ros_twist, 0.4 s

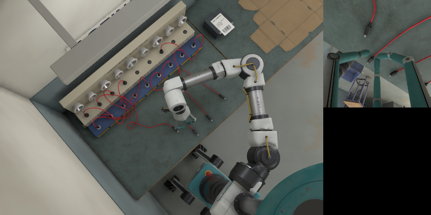R 405 -153 63, -31 0 -95, 1 -100 -1, 14, tips 0 -27 200, 6 3 199, -6 3 199. Base. Camera 381 68 1525, 12 -13 -98, -76 -64 0

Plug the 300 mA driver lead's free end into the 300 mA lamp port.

twist: {linear: {x: -0.116, y: -0.007, z: -0.049}, angular: {x: 0.01, y: 0.37, z: -0.15}}
gripper: {position: 0.014}
thumb: {thumb_x: 0.000, thumb_y: 0.000, thumb_z: 0.000}
index: {index_x: 0.000, index_y: 0.000, index_z: 0.000}
middle: {middle_x: 0.000, middle_y: 0.000, middle_z: 0.000}
cmd_vel: {linear: {x: 0.000, y: 0.000}, angular: {z: 0.000}}
